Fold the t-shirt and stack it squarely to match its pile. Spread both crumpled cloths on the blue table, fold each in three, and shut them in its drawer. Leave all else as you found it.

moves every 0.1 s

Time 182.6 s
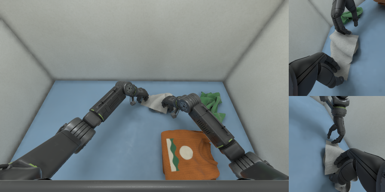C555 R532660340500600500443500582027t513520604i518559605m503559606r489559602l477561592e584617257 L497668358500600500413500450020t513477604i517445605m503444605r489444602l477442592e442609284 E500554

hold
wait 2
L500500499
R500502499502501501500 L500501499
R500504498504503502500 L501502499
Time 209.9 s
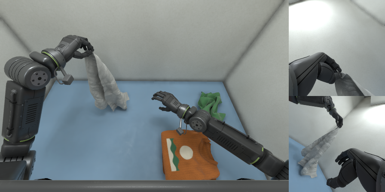C555 R516629330446571546446429545050t513508605i517570605m503571605r489571603l477572592e606605249 L450572350530571564470571436000t513465603i518453605m504453605r489458602l477456592e403608259 E500554

hold
hold
hold
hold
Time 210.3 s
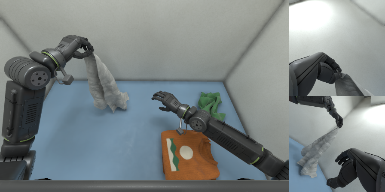C555 R516629330446571546446429545050t513508605i517570605m503571605r489571603l477572592e606605249 L450572350530571564470571436000t513465603i518453605m504453605r489458602l477456592e403608259 E500554

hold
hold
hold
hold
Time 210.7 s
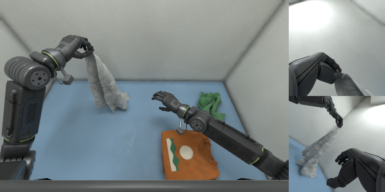C555 R516629330446571546446429545050t513508605i517570605m503571605r489571603l477572592e606605249 L450572350530571564470571436000t513465603i518453605m504453605r489458602l477456592e403608259 E500554

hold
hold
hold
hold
